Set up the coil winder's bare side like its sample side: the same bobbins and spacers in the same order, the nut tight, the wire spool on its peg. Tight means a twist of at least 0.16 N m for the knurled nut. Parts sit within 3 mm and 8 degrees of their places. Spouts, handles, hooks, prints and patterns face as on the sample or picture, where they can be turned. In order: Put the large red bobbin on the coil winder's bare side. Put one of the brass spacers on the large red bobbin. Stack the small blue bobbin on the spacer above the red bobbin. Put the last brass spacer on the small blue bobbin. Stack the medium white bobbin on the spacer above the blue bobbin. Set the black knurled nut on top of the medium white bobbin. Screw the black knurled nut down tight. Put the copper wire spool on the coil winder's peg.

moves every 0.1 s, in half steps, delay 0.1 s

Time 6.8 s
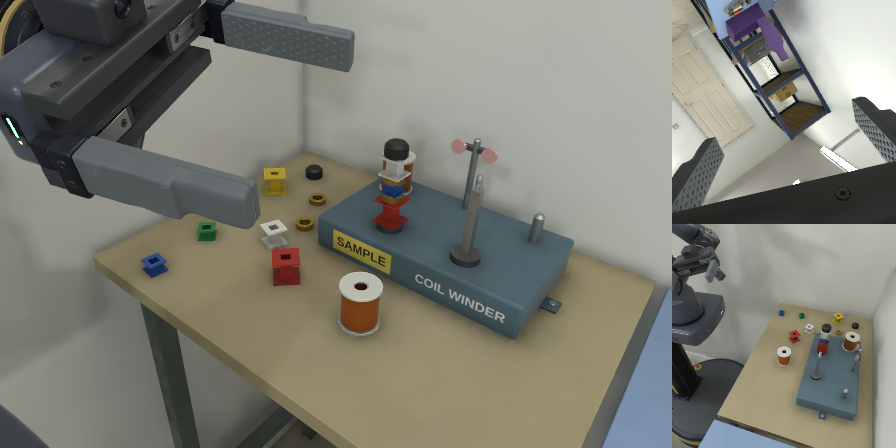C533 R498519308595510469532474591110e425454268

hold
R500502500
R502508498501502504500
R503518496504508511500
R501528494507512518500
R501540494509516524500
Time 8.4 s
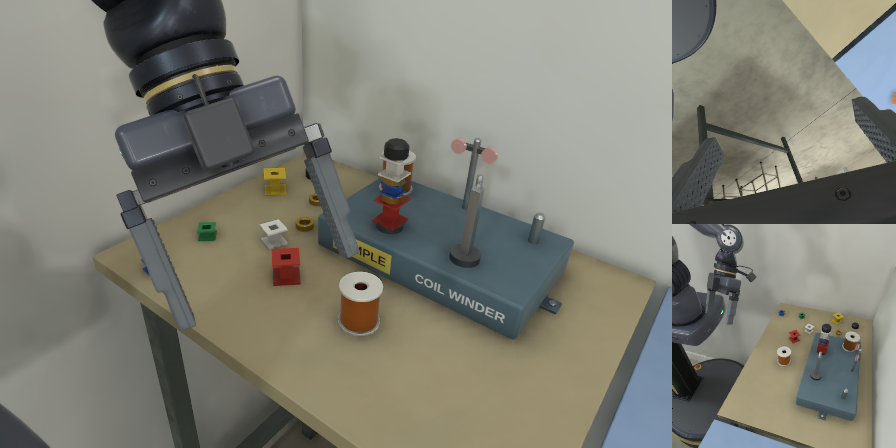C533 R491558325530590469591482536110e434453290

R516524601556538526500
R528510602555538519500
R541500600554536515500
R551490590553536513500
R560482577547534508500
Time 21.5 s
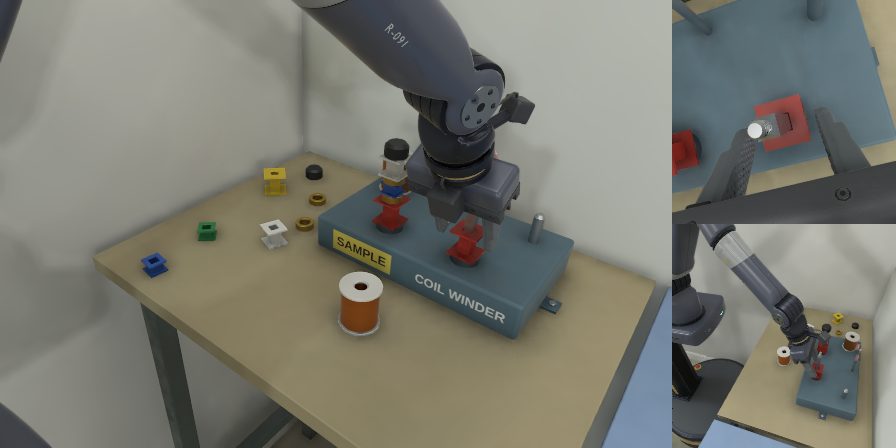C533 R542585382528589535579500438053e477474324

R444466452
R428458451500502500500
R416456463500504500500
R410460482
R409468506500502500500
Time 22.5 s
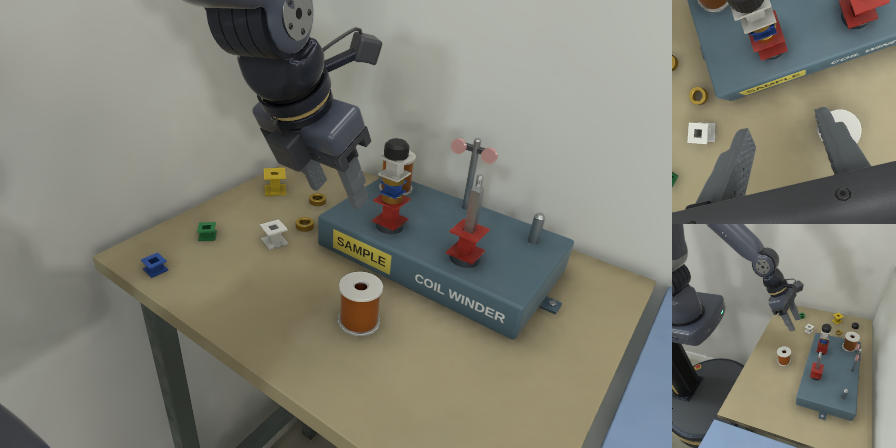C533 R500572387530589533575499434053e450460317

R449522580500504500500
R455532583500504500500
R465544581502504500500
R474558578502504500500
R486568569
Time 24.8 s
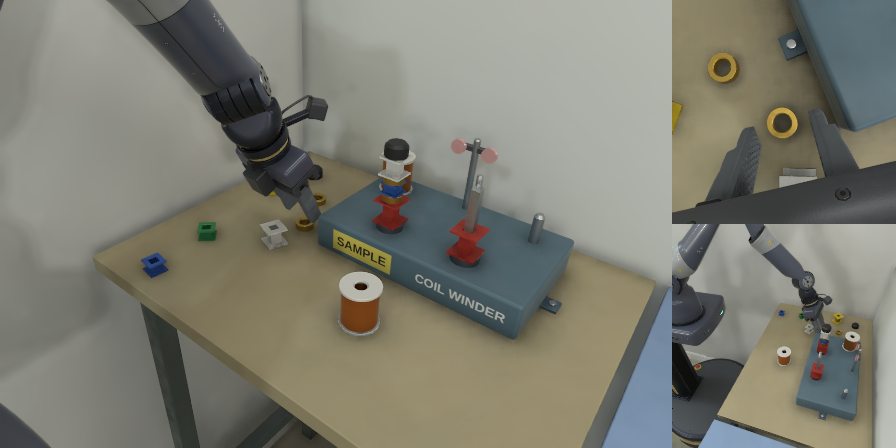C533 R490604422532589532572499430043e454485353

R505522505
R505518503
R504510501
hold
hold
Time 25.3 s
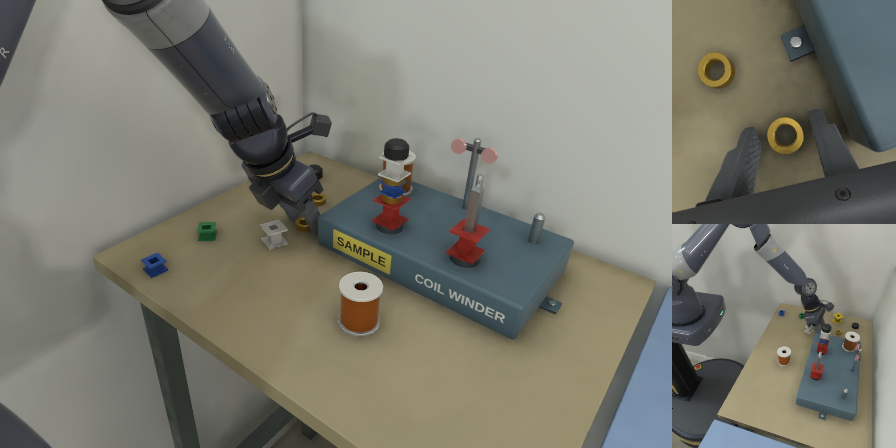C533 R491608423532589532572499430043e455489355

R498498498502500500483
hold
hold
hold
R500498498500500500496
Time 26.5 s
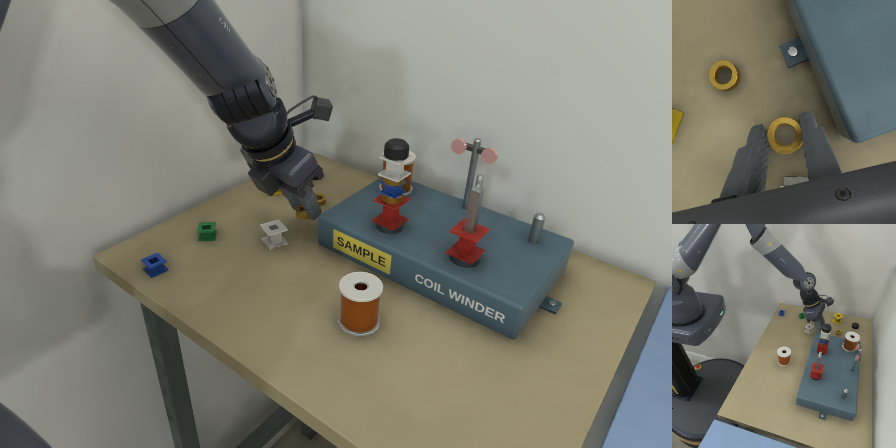C533 R492598420531589532572500431028e454481349

R523420447500498500500
R528424440500496500500
R535426436
R541432437500496500500
R548434436500496500500
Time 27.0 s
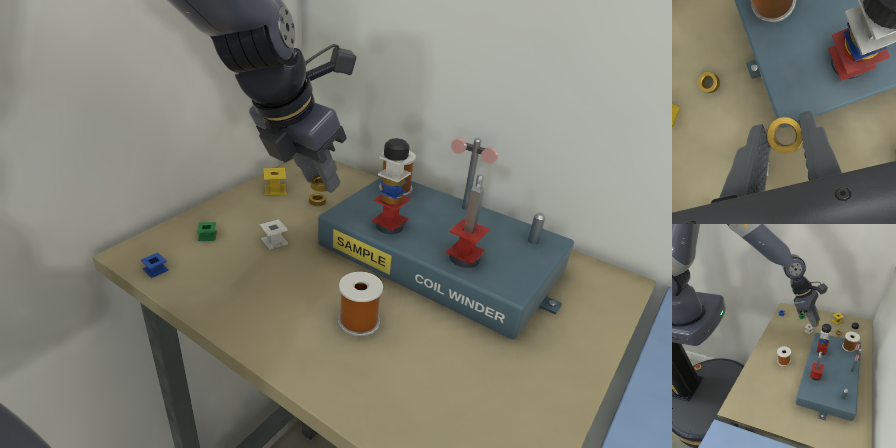C533 R501578404531589534574500433028e454467330

R555440440500496502500
R560446445500496502500
R570450449500496500500
R579454455498496500500
R585464464498496500500
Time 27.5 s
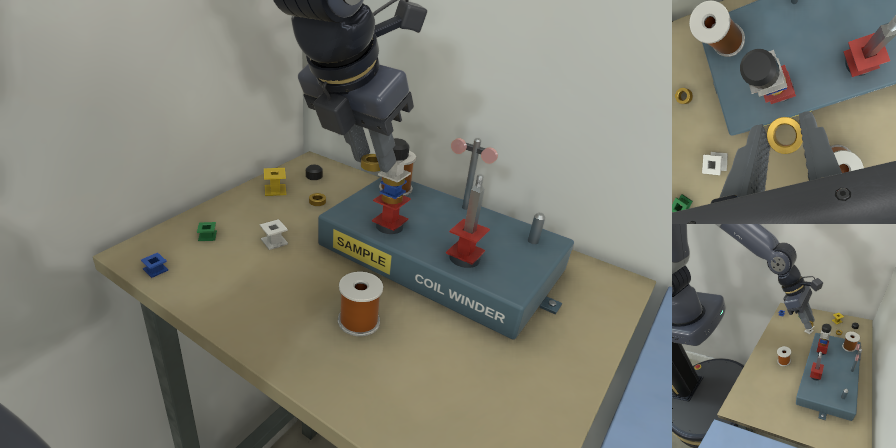C533 R519563389529590534577500436028e457462317

R591474474500496498500
R595490483500496498500
R589504494500498500500
R569510500
R545512501
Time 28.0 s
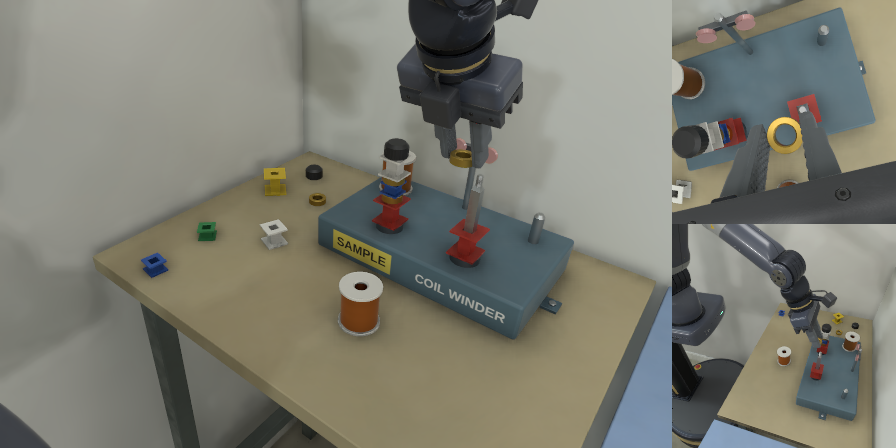C533 R544562385528590535578500438028e469467318

R520508500
hold
hold
hold
R500498500500498500500
hold
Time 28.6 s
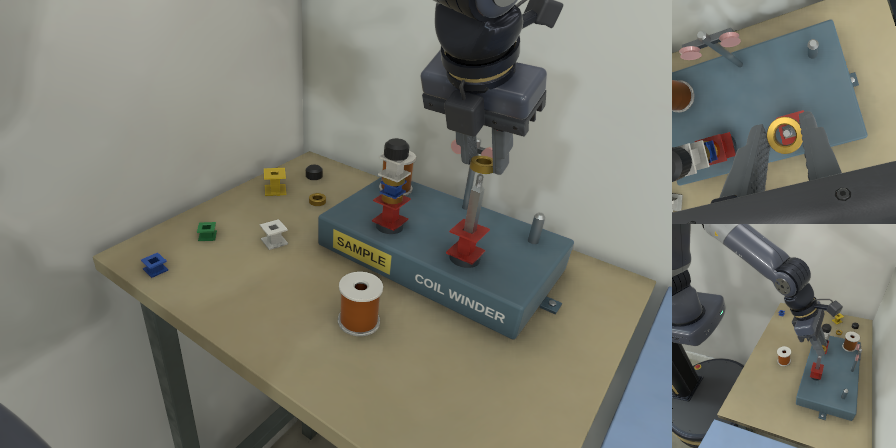C533 R545562386528589535578499438028e471468319

R498502500502500498500
R498510500
R500516500502500498500
R500520500
R498520498
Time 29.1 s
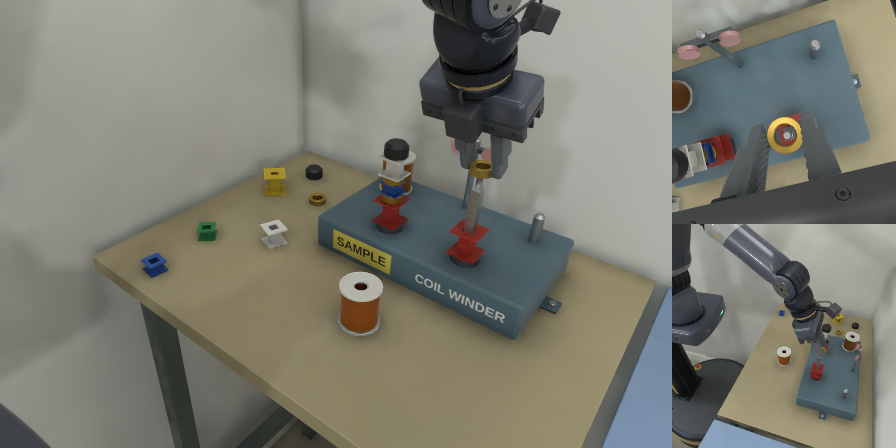C533 R546565386529589536579500438028e472469320

R498518498
R498518498
R498522498
R500530498
R500544500
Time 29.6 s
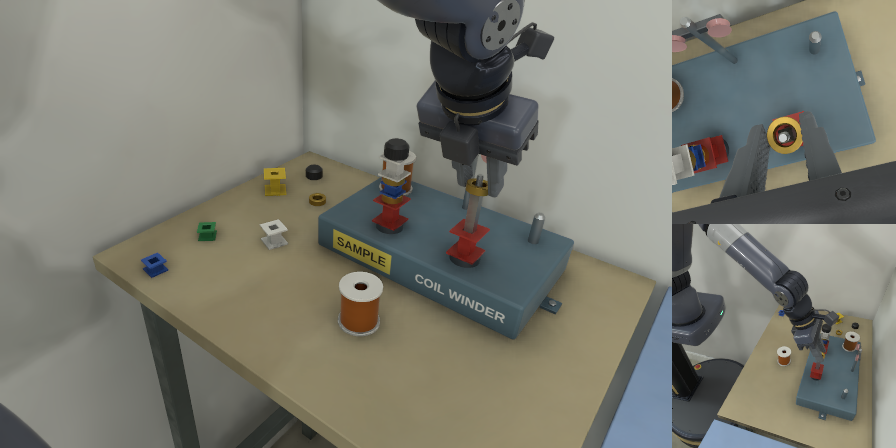C533 R545573386529589536579499438028e474471322

R500548500500500500506
R500540500
R500528498
R498520498
R498514498
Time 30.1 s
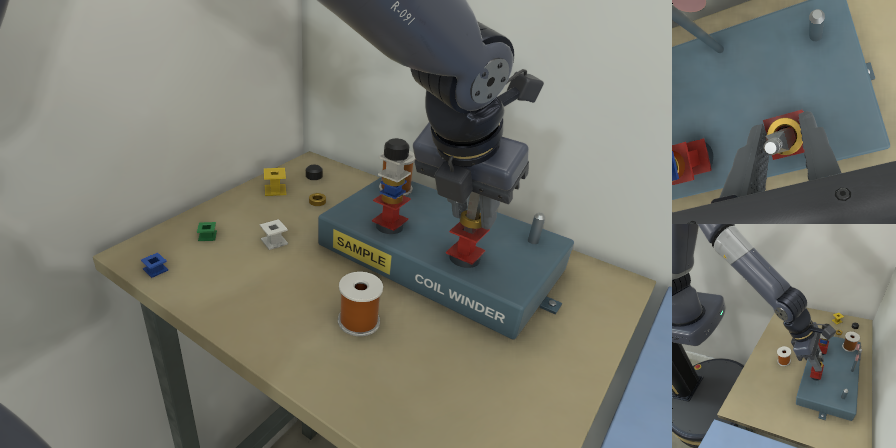C533 R546583386529589536579499438028e478476325

hold
hold
hold
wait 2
R498500500
hold
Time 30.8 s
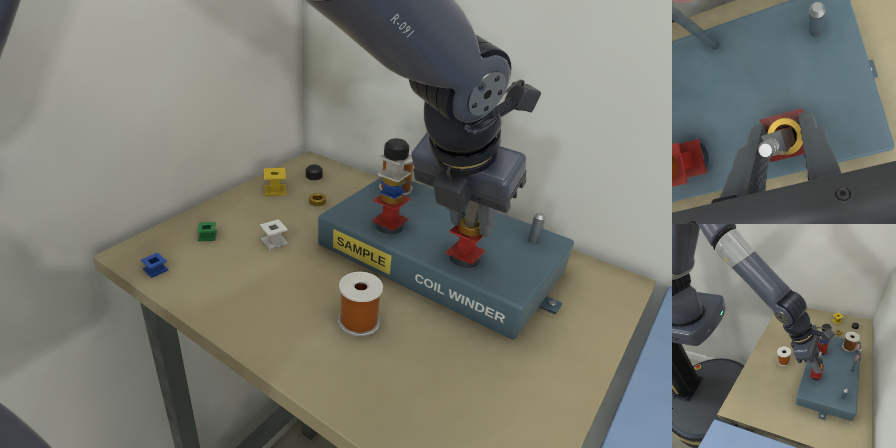C533 R546584386529589536579499438028e478476325

hold
hold
R498498498500500500522
hold
R500498500
hold
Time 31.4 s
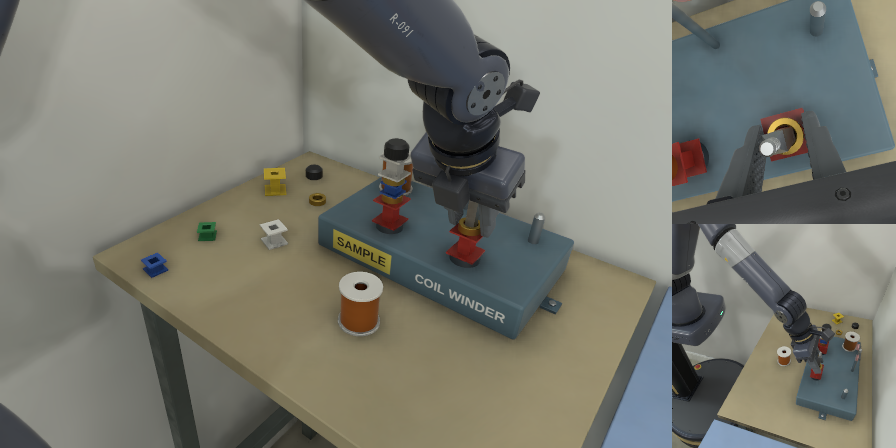C533 R545584386529589536579499438041e478476325

hold
hold
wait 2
R493496493
R485490483
R468484475
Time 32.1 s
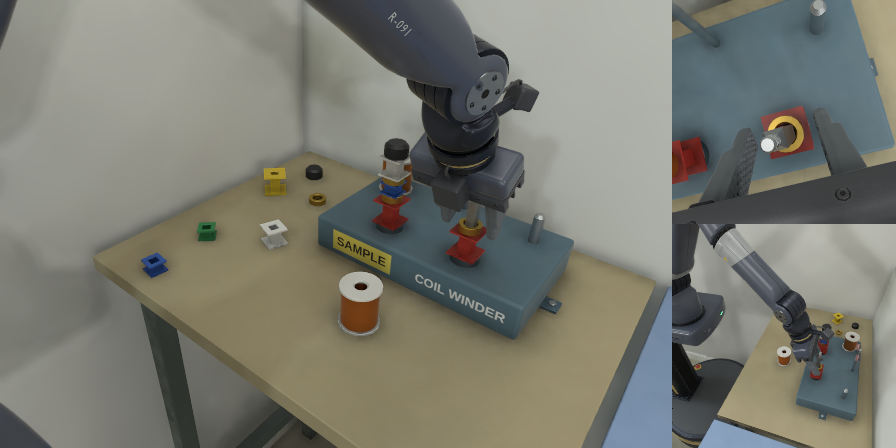C533 R544583384529589536579499438050e477474324

R449480471
R430480474500502500500
R412482480
R398488488498504500500
R397492495498504502500
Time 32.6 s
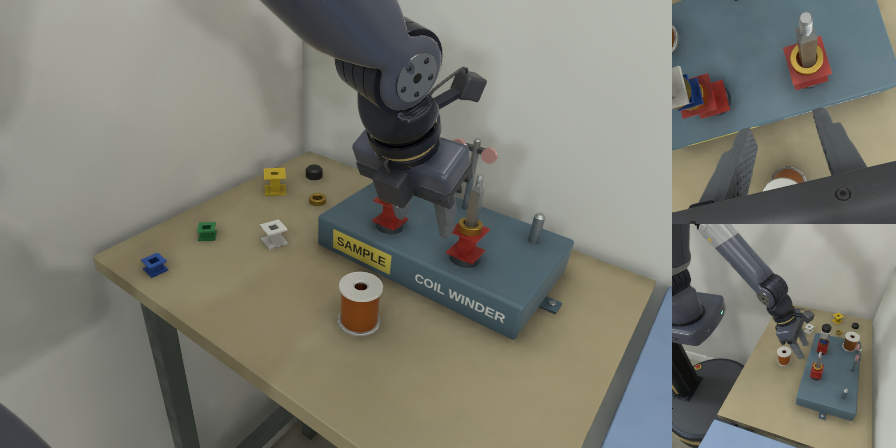C533 R520578379530589535577499436050e463465318

R399498504498504502500
R398502508498506502500
R400504508498506502500
R406504510498506502500
R410506510500506502500
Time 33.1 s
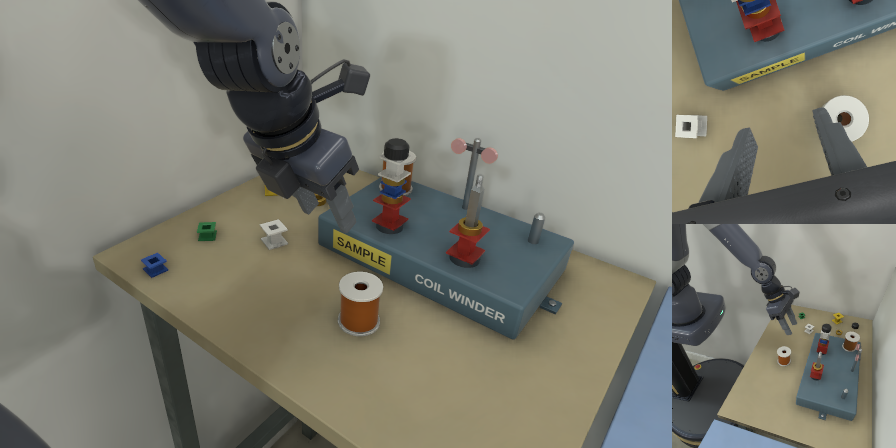C533 R493579382530590532574499433050e450460318

R410510510500506502500
R408512510498506502500
R406514512498506502500
R402516513500506502500
R402520511500506502500
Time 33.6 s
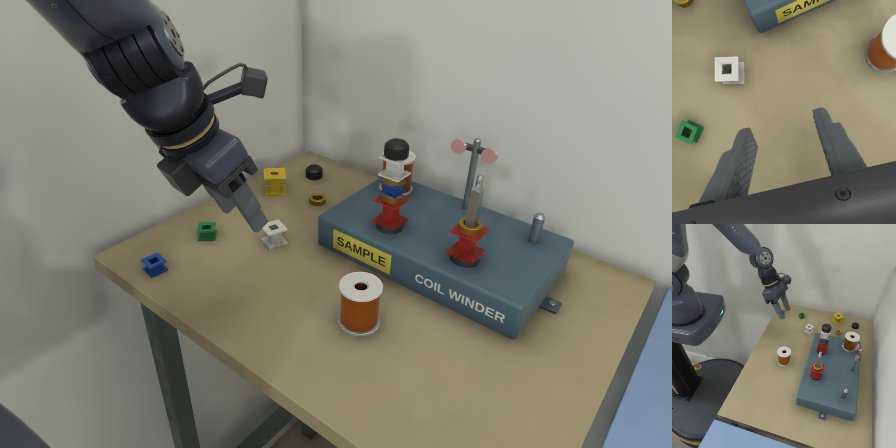C533 R469583386531591529571499430050e439460321

R404524509500506502500
R404528509500504502500
R408536510500504502500
R420546510500504502500
R443550509
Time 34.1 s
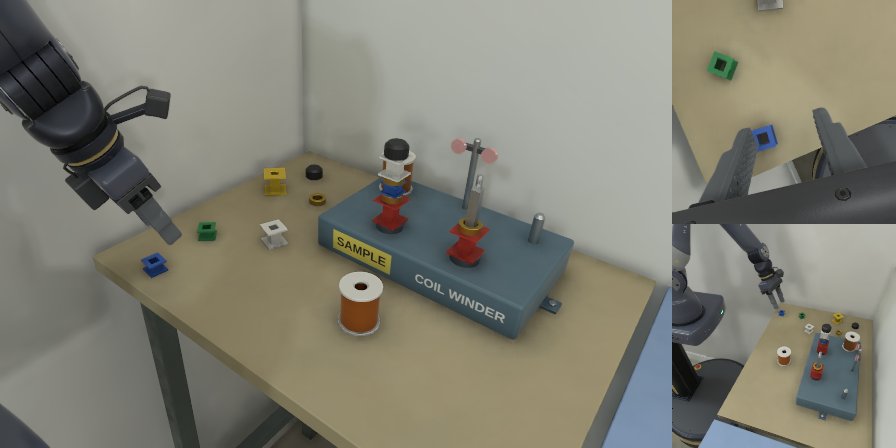C533 R441594389531591527568499426050e427465332

R472546509500502502500
R493530507
R500514502502500502500
R500502498
hold
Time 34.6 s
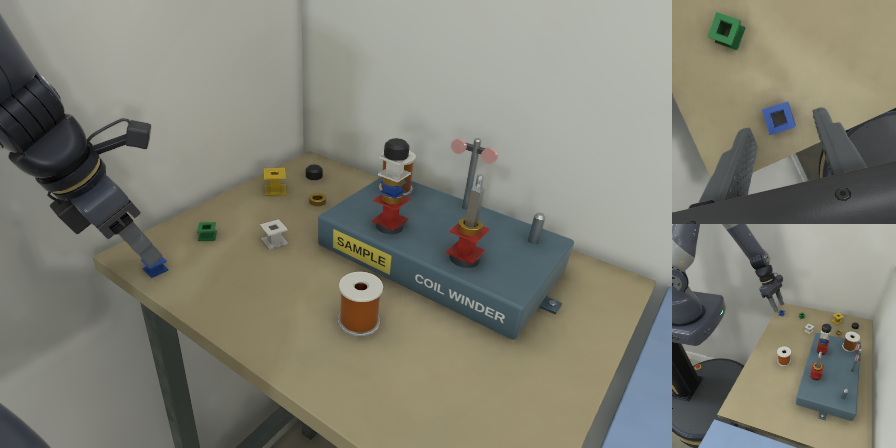C533 R439600390530591527567500426050e425469339

hold
hold
hold
R504498499
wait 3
R499512504
R500524508500498500500
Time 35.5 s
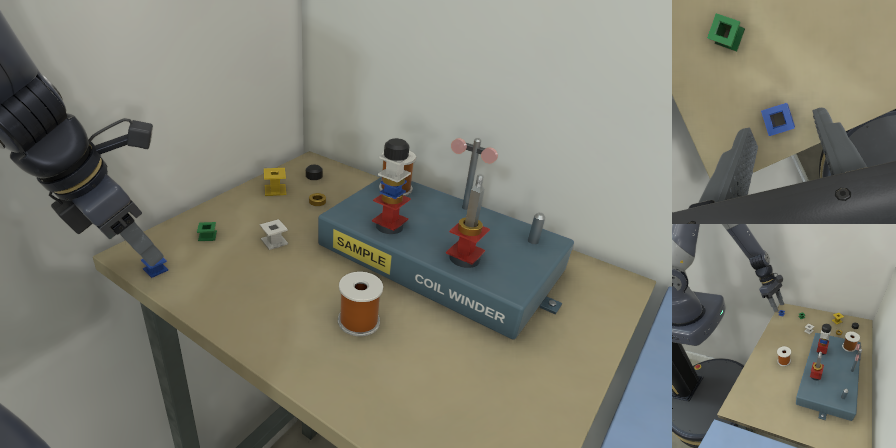C533 R439600391530591527567500426050e425470339

R502530511
R504526509500498500500
R505522507
R505518503
R504510501
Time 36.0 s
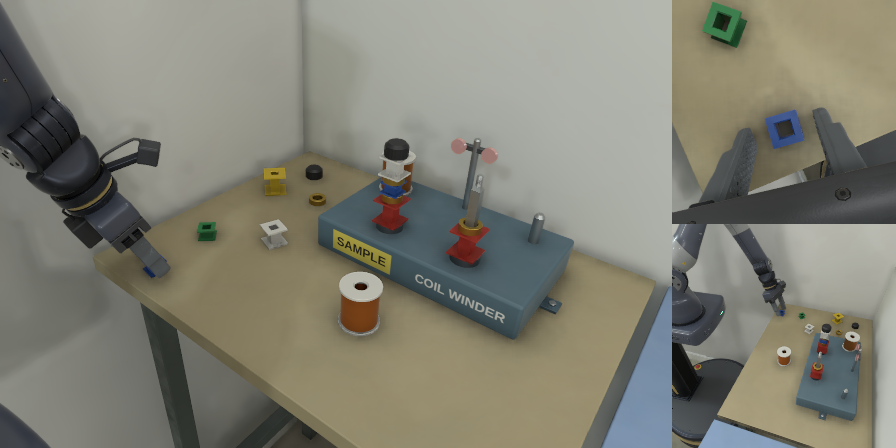C533 R440608393530592527568499427050e425475346

hold
hold
R500498498500500500473
hold
hold
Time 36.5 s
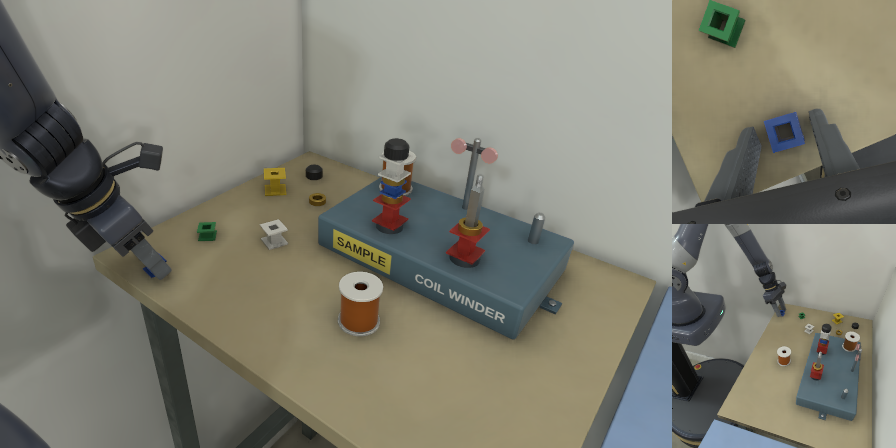C533 R440608394530592527568499427034e425475346

R502500498
hold
R502500498500500500497
R500500498500500500497
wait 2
R502484498500500500496
R507466497
R515446495
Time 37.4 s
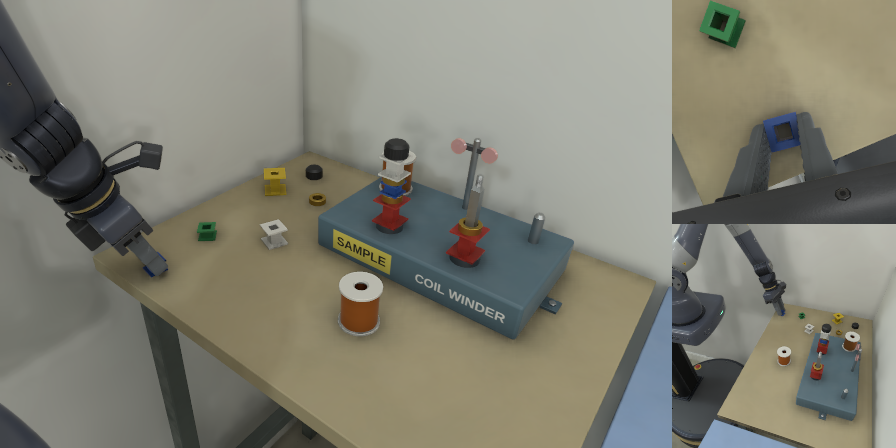C533 R440604394530592527568499427024e426473344

R526432493
R545424491500498502500
R564422488500496502500
R578428487500496500500
R585436484500496500500
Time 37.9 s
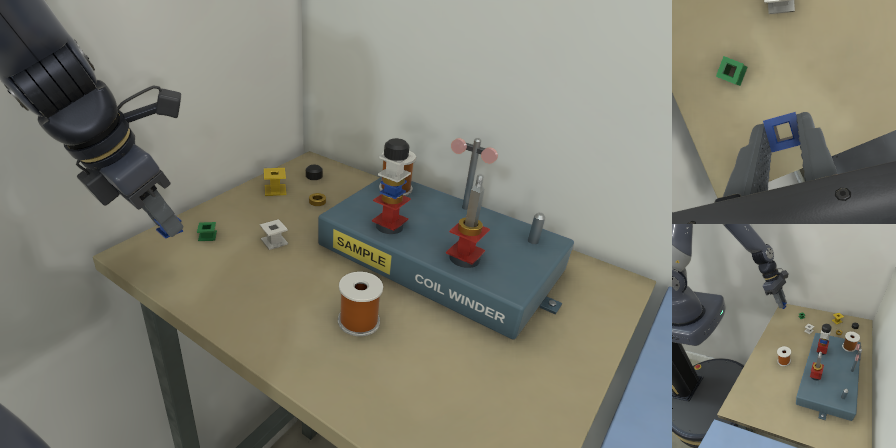C533 R452586392529592528570500428024e434461326

R591446486500496500500
R595450486500496500500
R595456486500494500500
R597460485
R599464485500494498500
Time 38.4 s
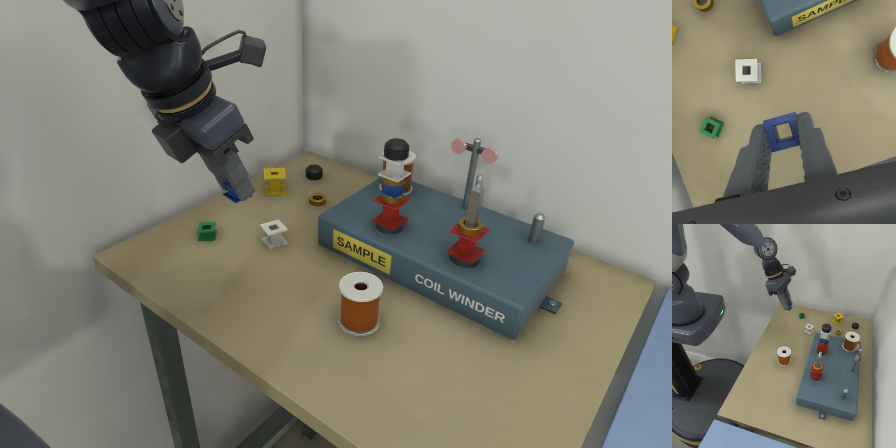C533 R478572388527592529573500431024e442458314

R600468488500494500500
R600470488500494500500
R600474490
R602476490500496498500
R606478491500494500500
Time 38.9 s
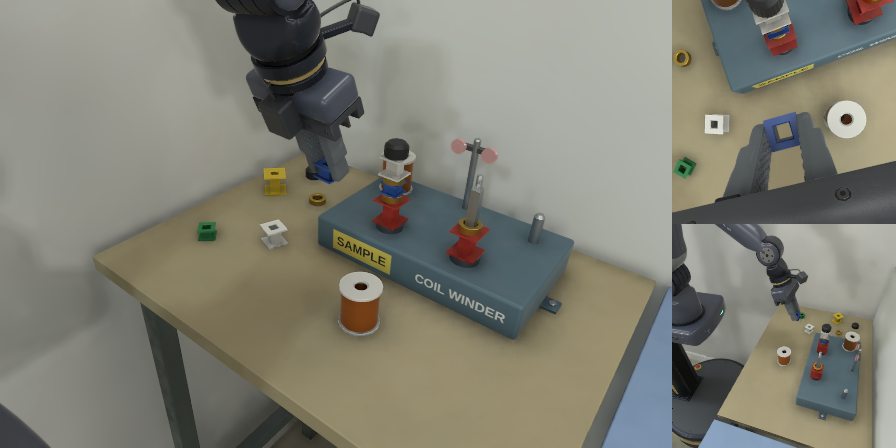C533 R506564384526592530575500434024e451459313

R607482493
R607486497500496498500
R602492502500496498500
R596498507
R574504509
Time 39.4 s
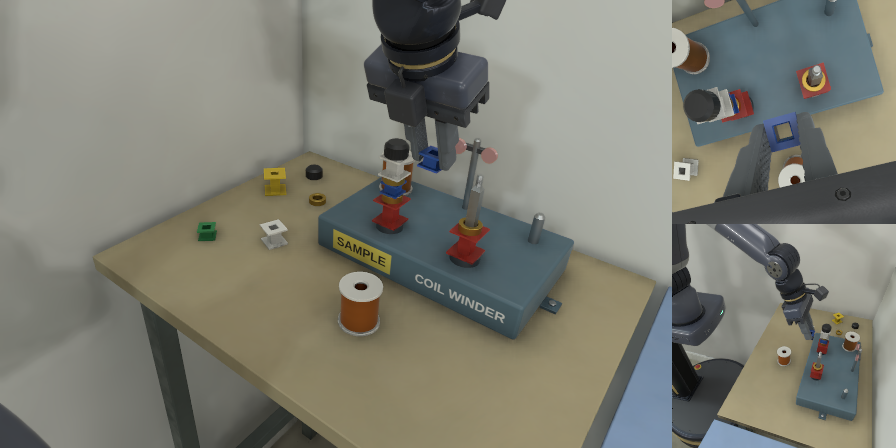C533 R538560384525592531578500437024e467466317

R551508510
R525504507
hold
hold
R496498497500498500500
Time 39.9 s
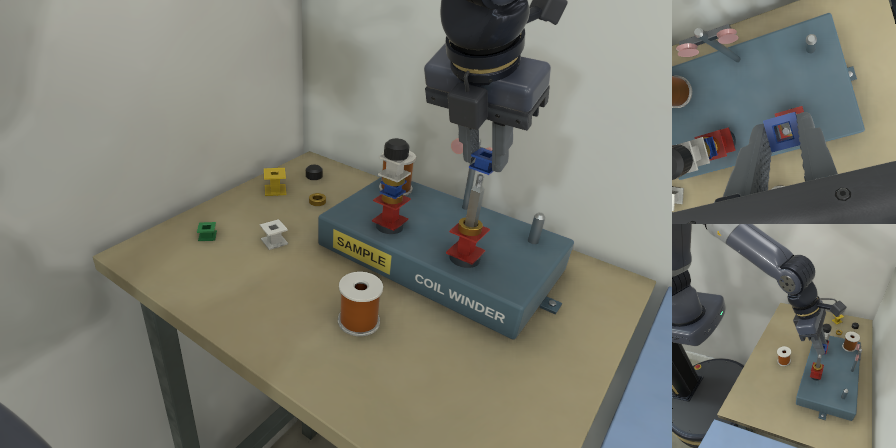C533 R545562385525592531578500437024e471469320

hold
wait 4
R498498500
hold
hold
R498500498
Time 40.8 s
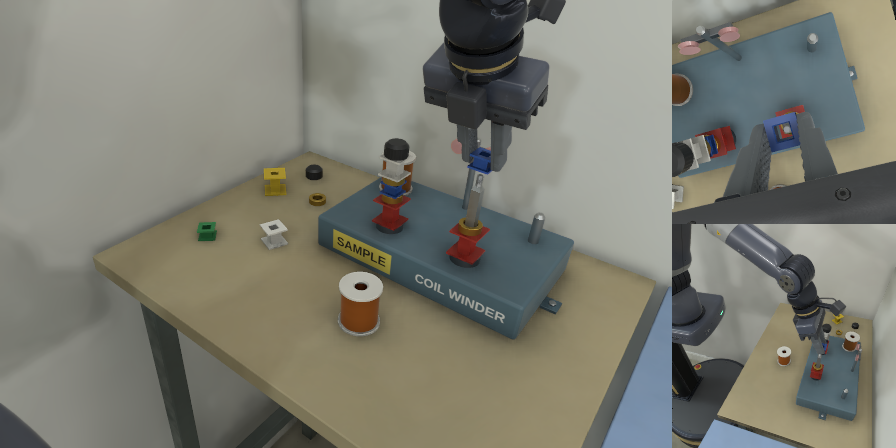C533 R545562385525592531578500438024e471469320

hold
R498502498
R498510498
R498518498
R500520498
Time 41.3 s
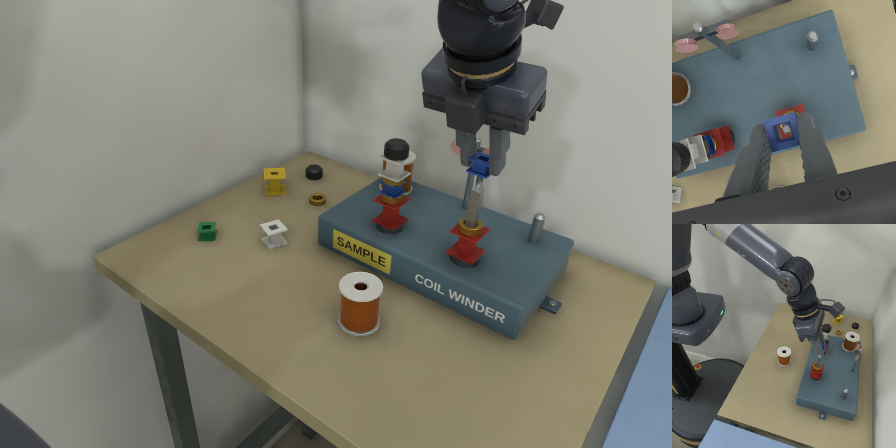C533 R545564385525592531579500438024e472469320

R500518498
R498518498
R498518498
R498518498
R500524498
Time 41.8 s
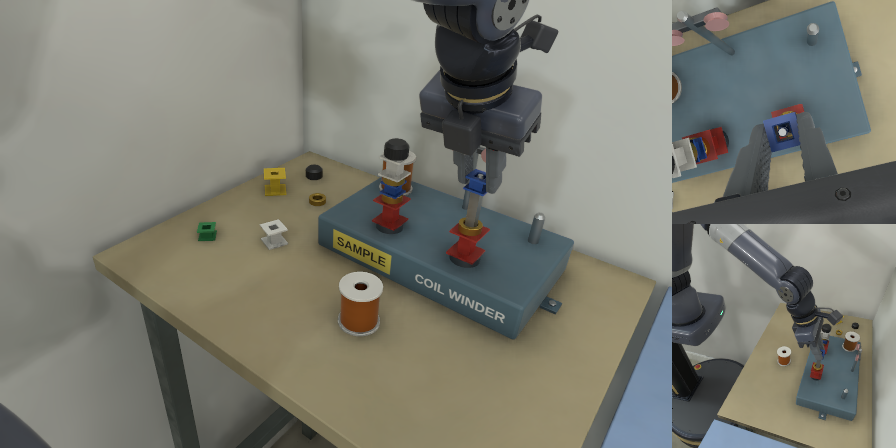C533 R545569385525592531578500438024e474471321

R498538498
R498542500
R500534498
R498524498
R498518498
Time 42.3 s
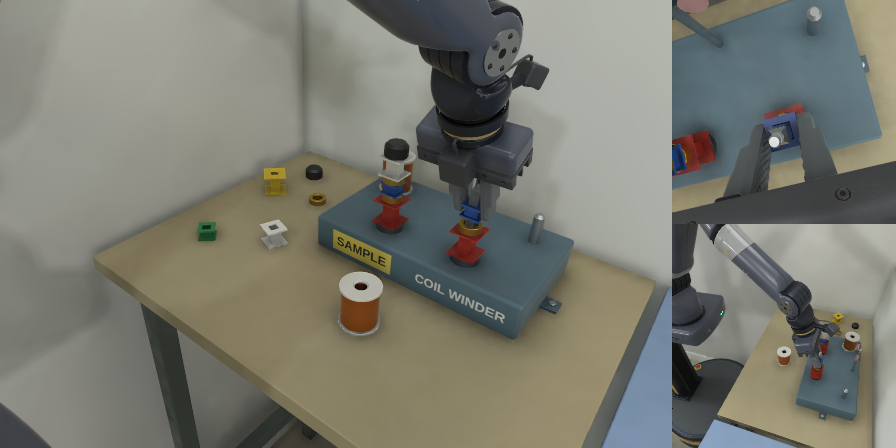C533 R545580385525592531579500438024e477474324

R500512498
hold
hold
R498500498500500500529
hold
hold
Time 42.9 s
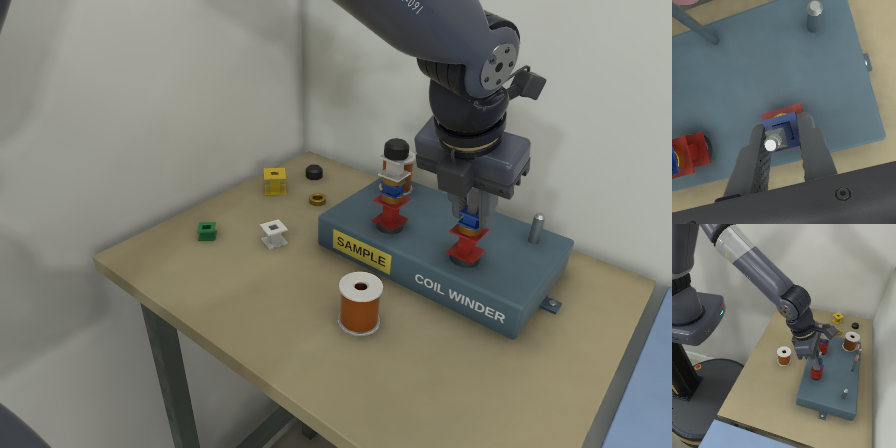C533 R545581385525592531579499438032e477475324

R500498500
hold
hold
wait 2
R496498497
R488494489
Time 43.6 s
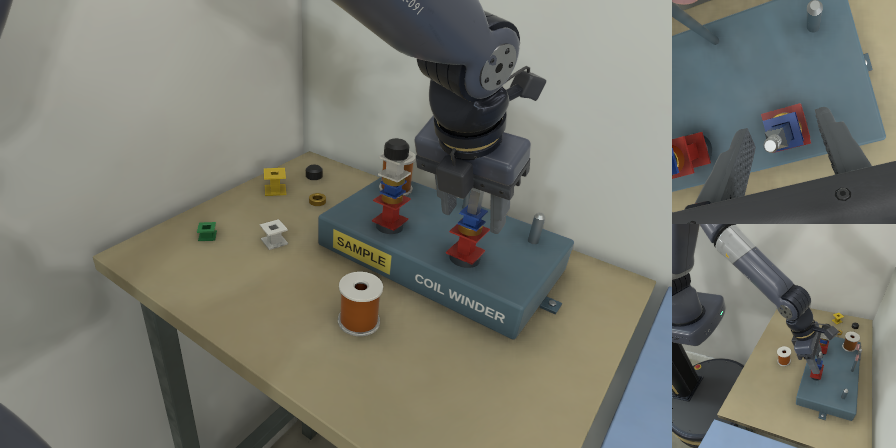C533 R545581385525592531579499438053e477475324

R477488481
R458486475
R437488477500498500500
R416492491500496500500
R404498509502494498500
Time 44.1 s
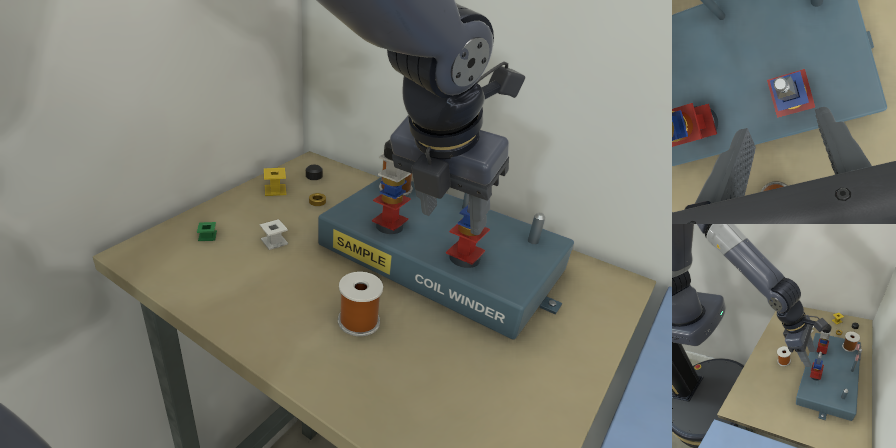C533 R534578380525592532579499439053e468468320

R407506528502492498500
R410512543502490498500
R419516557502490498500
R429518567502490498500
R437520577502488500500
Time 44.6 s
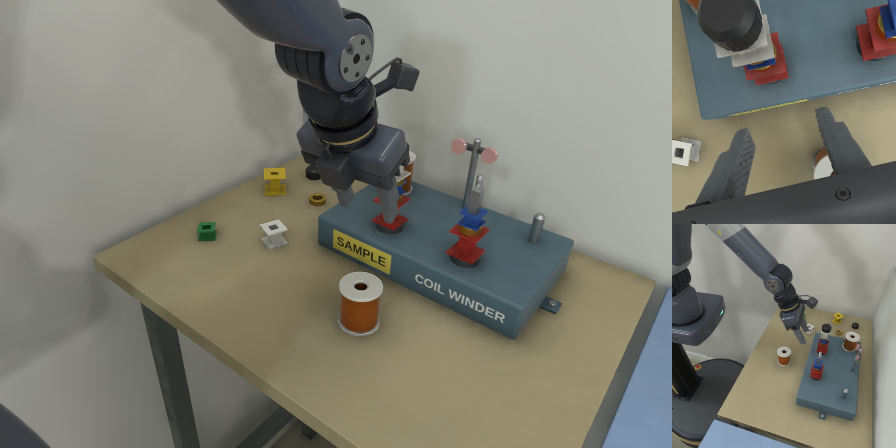C533 R509581392524590536584499445053e459467326

R446522583502488500500
R456524587502488498500
R465526591504488499500
R473528593504488499500
R482530590504490499500
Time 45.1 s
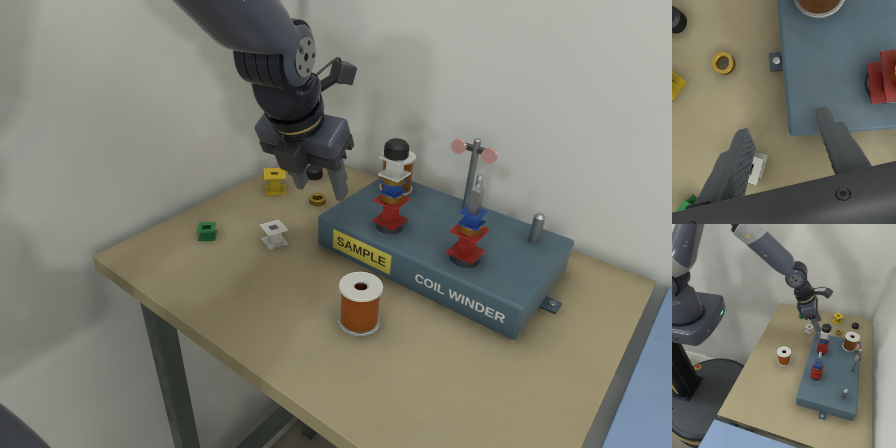C533 R496589419520589540590499456053e457476342

R488534589502492498500
R496536581502494498500
R500536561502494500500
R503528535
R503514515
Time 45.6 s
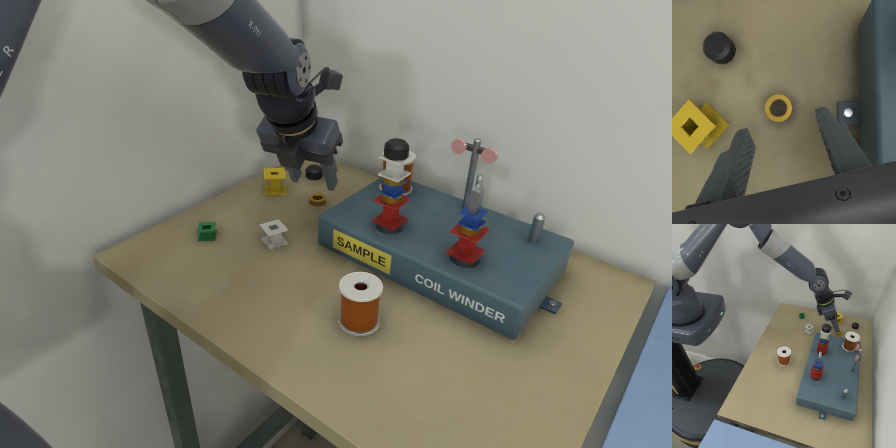C533 R494599439518589542592499461053e459490355

R502504502
hold
R501498496
hold
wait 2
R503496496
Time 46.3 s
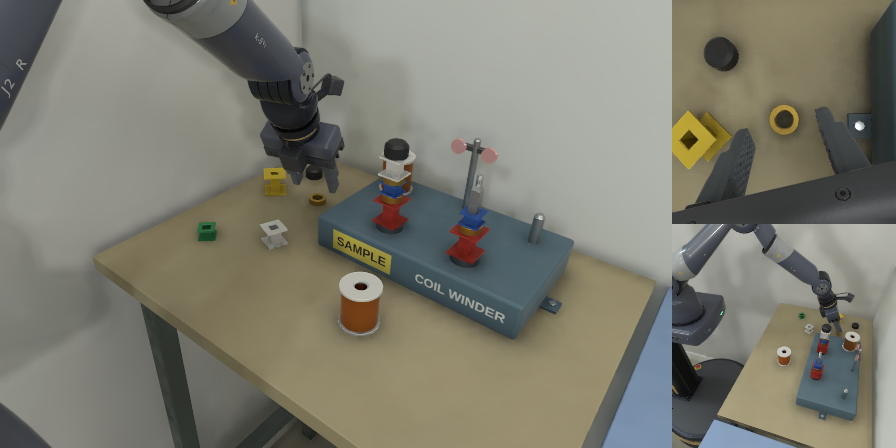C533 R495600439518589543592500461053e459491355

hold
hold
hold
R499512504
R498524510
R500528510
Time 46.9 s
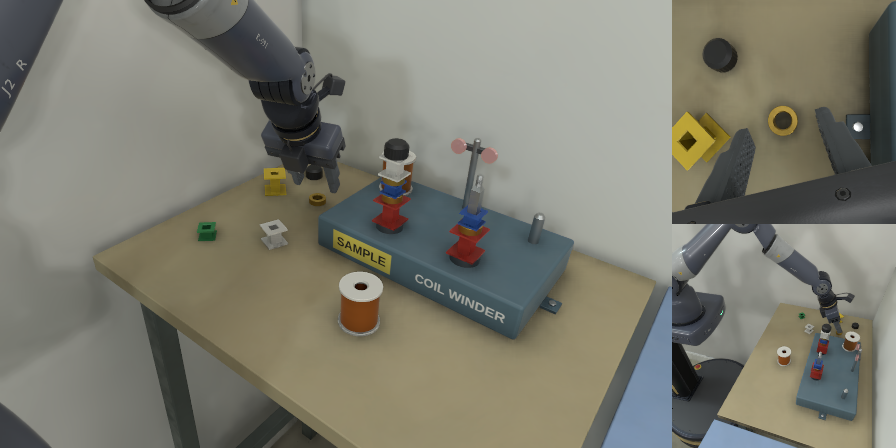C533 R495602440518589542592500461053e459493357

R502526509
R503522507
R503516507
R502508502
hold
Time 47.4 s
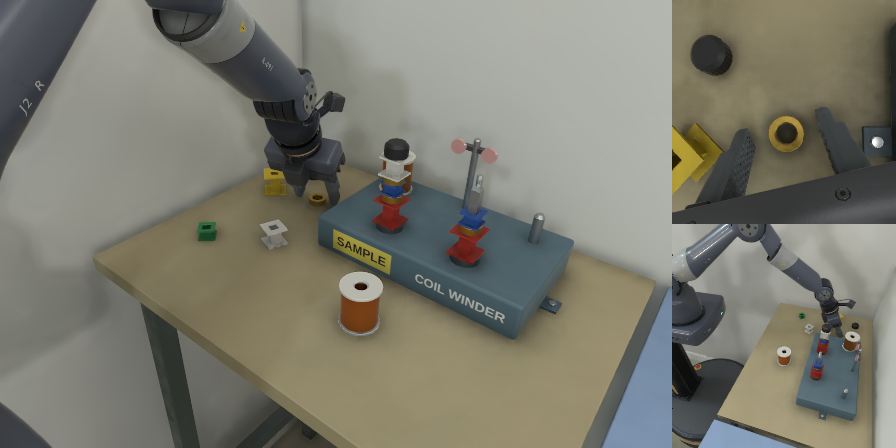C533 R495608443518589543592500461053e460498360

hold
R501498496502500500472
hold
R500498498
hold
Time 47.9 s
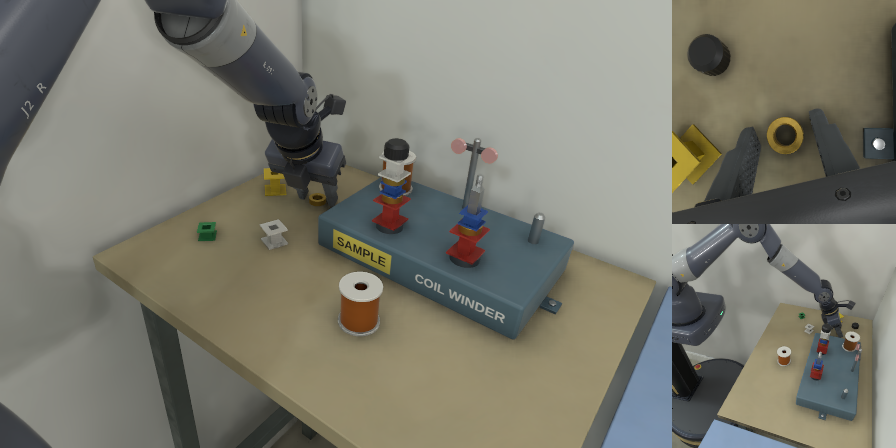C533 R495608442518588543592500461030e461498360

hold
hold
hold
R500498498500500500496
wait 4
R500484498
R503468496
R511450494
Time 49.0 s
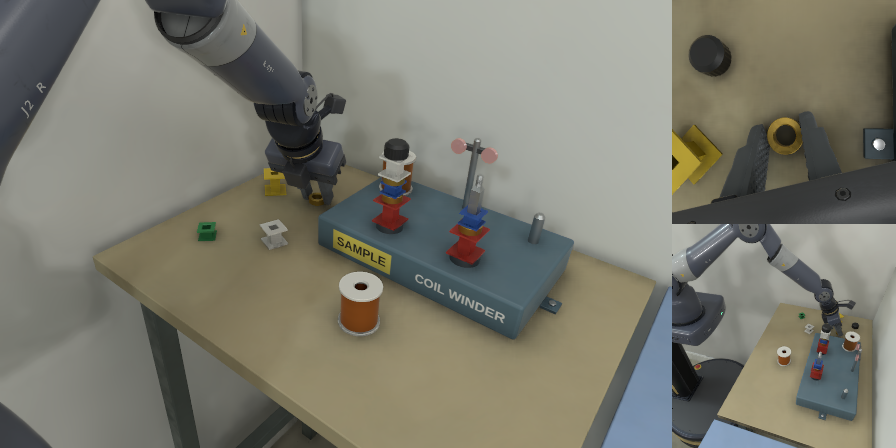C533 R495606443518588543592500461028e460496358

R520436492
R533420488500504500500
R544414482500506500500
R552416476500508500500
R553420468500508500500
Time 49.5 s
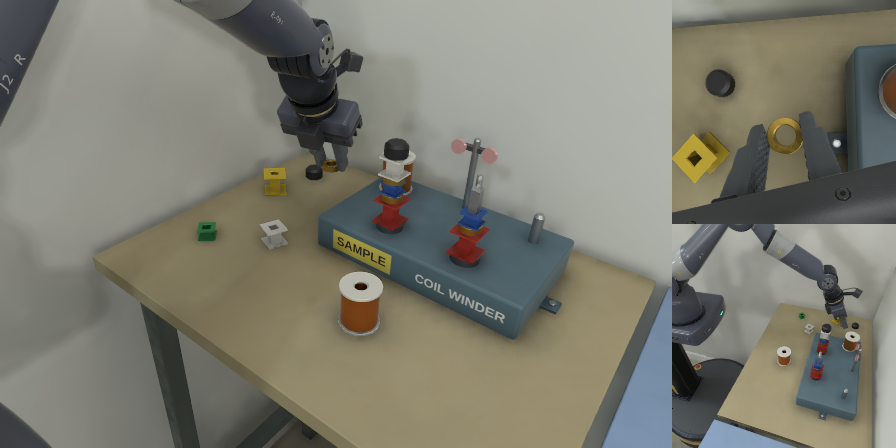C533 R504586439520588543591500458028e462486350

R557424462500508500500
R558426455500510500500
R557434448500510500500
R557440440500510500500
R557448432500512500500
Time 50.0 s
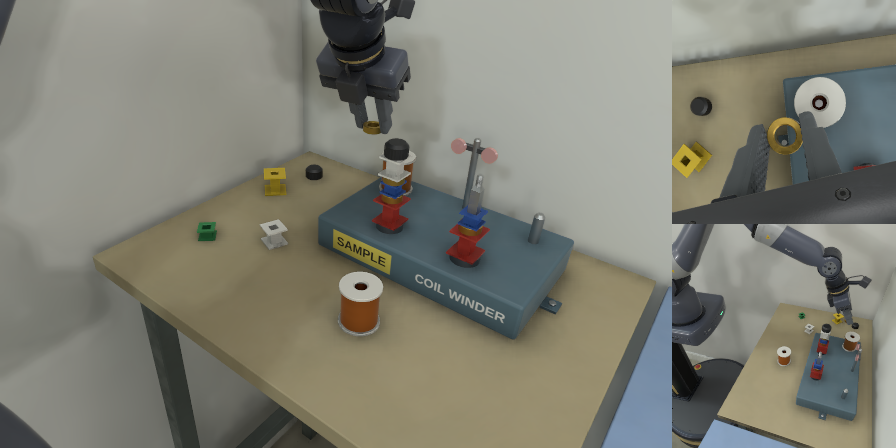C533 R521565426523588541586500450028e465477338

R554456425500512498500
R551464419500510498500
R544474413498508500500
R541486408498508500500
R539498410500508500500
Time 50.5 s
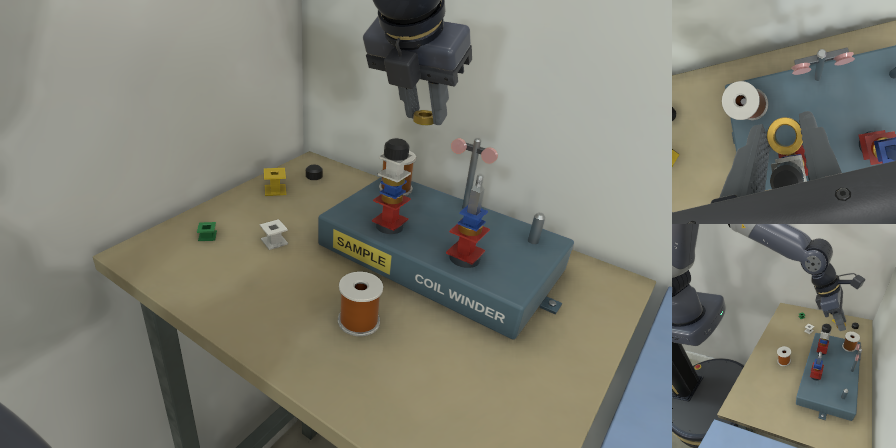C533 R534557406527588538582499443028e466469325

R538510412500508500500
R536518422500506500500
R535522446500504500500
R530520473
R518512489
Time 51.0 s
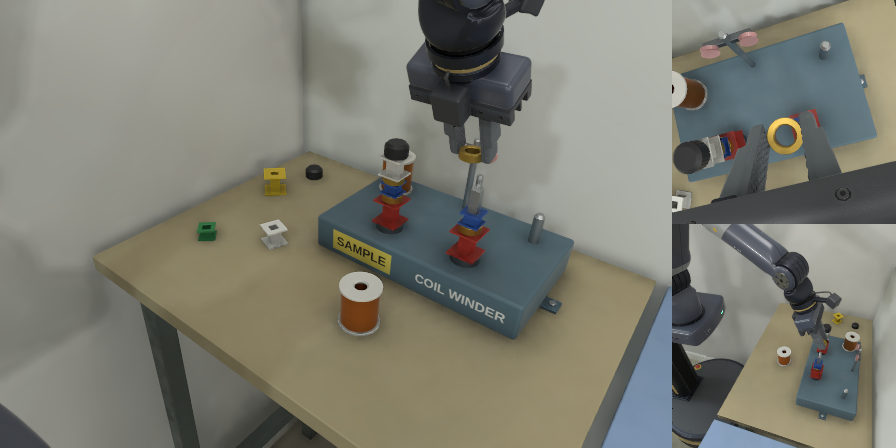C533 R544561386529588537579500438028e470468318

hold
hold
hold
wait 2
R498500500
hold
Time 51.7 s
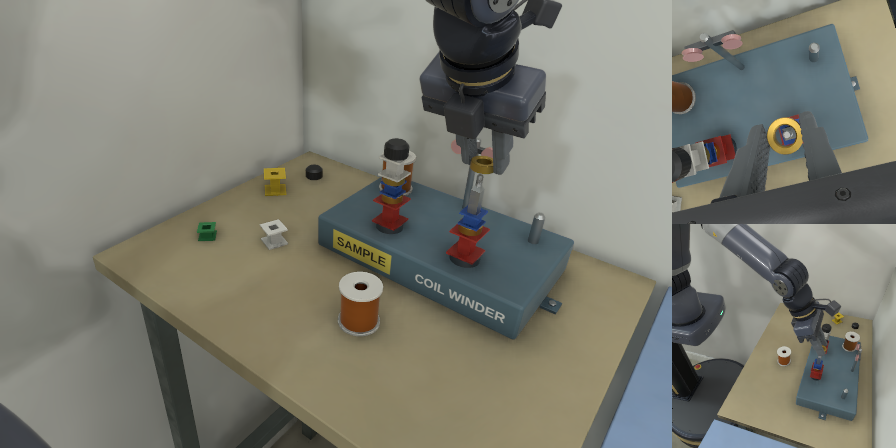C533 R546562386530588537579499438028e471468318

R498498500
hold
hold
R498508498
R500516498
R500520500
